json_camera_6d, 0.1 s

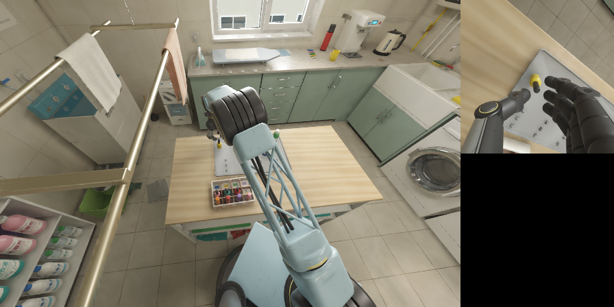R -80 -115 1027, 7 55 83, 78 -55 29, 24, tips 0 -25 176, 30 22 178, 0 23 178, -30 23 178. Base. Head 31 53. Camera 874, 0 -60 -80
{"arm": {"position": [-0.080, -0.115, 1.027], "rotation": [-0.616, -0.632, 0.471, 0.784, -0.548, 0.291], "gripper": 0.024, "thumb": [0.000, -0.025, 0.176], "index": [0.030, 0.022, 0.178], "middle": [0.000, 0.023, 0.178], "ring": [-0.030, 0.023, 0.178]}, "base": [0.000, 0.000, 0.000], "head": [0.539, 0.930]}

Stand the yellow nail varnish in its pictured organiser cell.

{"arm": {"position": [-0.081, -0.107, 1.037], "rotation": [-0.616, -0.632, 0.471, 0.784, -0.548, 0.291], "gripper": 0.024, "thumb": [0.000, -0.026, 0.176], "index": [0.030, 0.021, 0.178], "middle": [0.000, 0.023, 0.178], "ring": [-0.030, 0.023, 0.178]}, "base": [0.000, 0.000, 0.000], "head": [0.537, 0.929]}
